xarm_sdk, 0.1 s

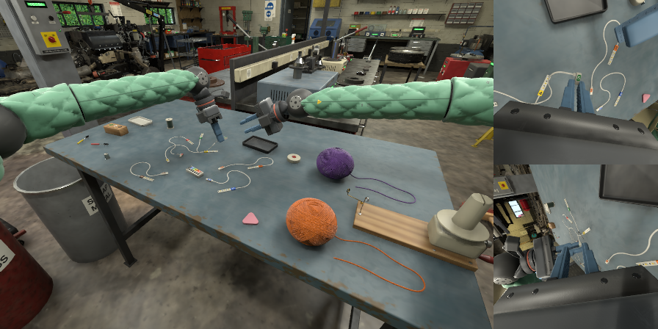R 872 -104 124, 43 75 -50, -25 -43 -87, 24. L 879 -9 80, -17 -30 -94, -93 -26 26, 7. Camera 149 -13 444, 83 -11 -55, -13 -99 0
right.set_servo_cartesian([872.4, -103.9, 124.3, -120.0, 0.0, -29.9])
right.set_gripper_position(184)
left.set_servo_cartesian([879.0, -9.3, 79.6, 164.6, -13.7, -70.3])
left.set_gripper_position(52)

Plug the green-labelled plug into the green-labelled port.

right.set_servo_cartesian([881.4, -87.9, 112.6, -120.0, -0.1, -30.0])
left.set_servo_cartesian([890.0, -28.3, 90.3, 160.5, -20.7, -75.2])
left.set_gripper_position(0)
